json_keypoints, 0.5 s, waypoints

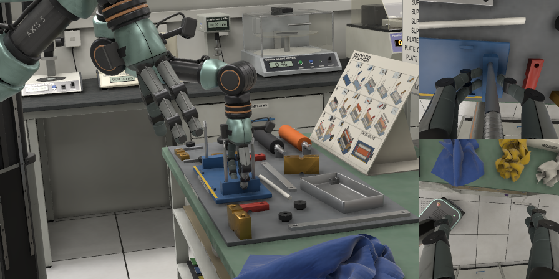R 489 -280 1135, 31 7 -95, 67 -72 17, 126, tips 0 -75 146, 12 74 147, -12 74 147. L 330 322 874, 0 0 -100, 59 -81 0, 24, tips 0 22 145, 12 -20 146, -12 -19 146. Base. Camera 931 -1084 1332, -42 88 -23, 91 42 -5
{"right": {"points": [452.7, -287.7, 1249.2, 440.1, -227.2, 1123.0, 538.7, -332.3, 1147.4], "thumb": [0.0, -75.0, 145.5], "index": [11.5, 73.7, 146.7], "middle": [-11.5, 73.7, 146.7]}, "left": {"points": [330.8, 321.5, 993.7, 343.4, 304.0, 873.6, 317.3, 339.5, 873.8], "thumb": [0.0, 21.7, 145.2], "index": [11.5, -19.6, 146.2], "middle": [-11.5, -19.5, 146.1]}, "base": [0.0, 0.0, 0.000]}

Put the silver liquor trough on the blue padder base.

{"right": {"points": [452.3, -287.7, 1249.5, 439.8, -227.2, 1123.3, 538.3, -332.3, 1147.7], "thumb": [0.0, -74.9, 145.6], "index": [11.5, 73.6, 146.8], "middle": [-11.5, 73.6, 146.8]}, "left": {"points": [330.2, 321.1, 1039.4, 345.8, 299.5, 919.3, 313.8, 343.2, 919.5], "thumb": [0.0, 26.2, 145.2], "index": [11.5, -25.2, 146.2], "middle": [-11.5, -24.6, 146.2]}, "base": [-0.1, 0.2, 0.000]}
